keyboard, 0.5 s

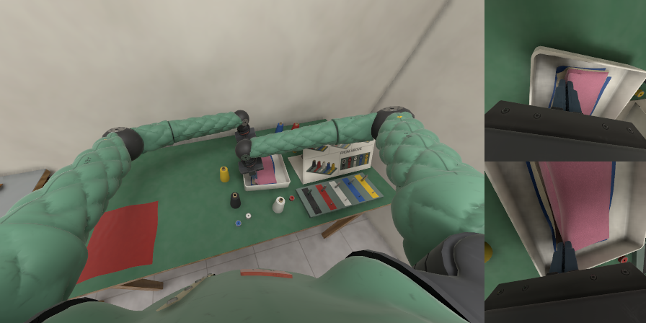R 64 700 476, 24 97 2, 96 -24 10, 2. L 42 701 690, 24 97 2, 97 -24 10, 2. Base. Head -8 50. Camera 745, 0 77 63, 100 0 0

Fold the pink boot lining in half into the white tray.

R> a5 f7 s1 l1 z2 L> a5 f7 s1 l1 z2
